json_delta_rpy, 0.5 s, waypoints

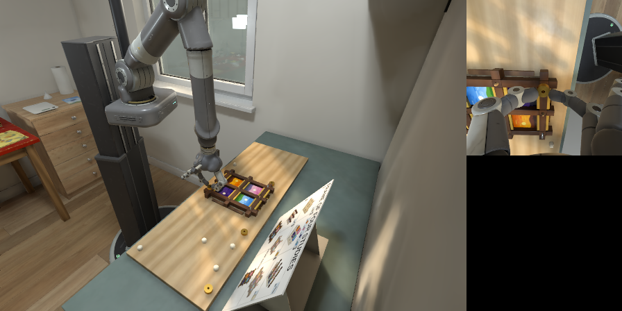R 384 -127 71, 0 0 -100, -92 39 0, 17, tips 0 -23 158, 30 125 156, 0 18 160, -30 126 156. Base. Camera 622 -885 729, -15 83 -54, 98 19 1

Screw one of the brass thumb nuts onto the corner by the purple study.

{"arm": {"position": {"x": 0.4, "y": -2.0, "z": -4.0}, "rotation": {"roll": 0.2, "pitch": 0.0, "yaw": -0.1}, "grip": 0.02, "thumb": {"thumb_x": 0.0, "thumb_y": 12.0, "thumb_z": -6.5}, "index": {"index_x": 0.0, "index_y": 1.9, "index_z": -1.9}, "middle": {"middle_x": 0.0, "middle_y": -18.8, "middle_z": -9.7}, "ring": {"ring_x": 0.0, "ring_y": -0.9, "ring_z": 0.6}}, "base": {"forward": 0.1, "left": 0.0, "turn_left": 0.0}}
